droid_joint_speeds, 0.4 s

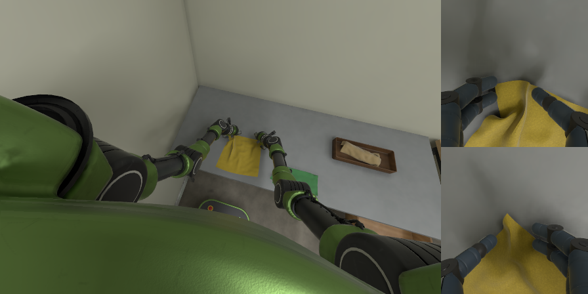R joints -10 19 42 62 -27 85, 628 -88 826, 29 1 -96, -59 -79 -19, 44, tips 0 -31 146, 12 30 147, -12 30 147. L joints -6 20 43 57 -40 75, 622 108 827, 29 0 -96, 37 -92 11, 44, tips 0 31 146, 12 -30 147, -12 -30 147. Torso joints 822. Base. Head 18 66. Camera 92 18 1804, 39 13 -91, 30 -95 0

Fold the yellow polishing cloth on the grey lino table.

[0.00, -0.01, 0.05, -0.07, -0.02, 0.05, 0.65, 0.000, 0.000, 0.000, 0.000, 0.000, 0.000, 0.000, 0.000, 0.000, 0.01, -0.03, 0.09, -0.05, -0.05, 0.05, 0.65, 0.000, 0.000, 0.000, 0.000, 0.000, 0.000, 0.000, 0.000, 0.000, 0.000, 0.000, 0.000, 0.000, 0.00, 0.00]
